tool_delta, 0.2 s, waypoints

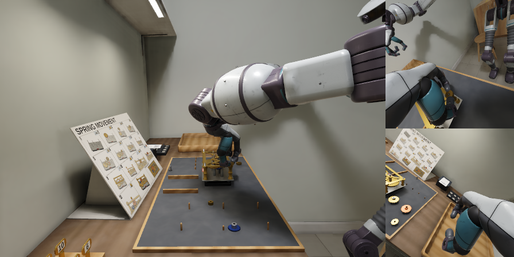R 186 146 1317, 0 100 0, -100 0 -7, 18, tips 24 31 133, 26 85 135, 9 54 93. L 122 269 808, 0 100 1, -57 1 -82, 7, tips 28 -39 133, 29 -76 135, 9 -56 78. Base. Camera 357, 0 16 99, 100 3 0

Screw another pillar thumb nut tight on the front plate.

R500500500500500500501t500500500i499501500m500500500 L501500501499501511493t502481491i502519489m500500500 B500500500
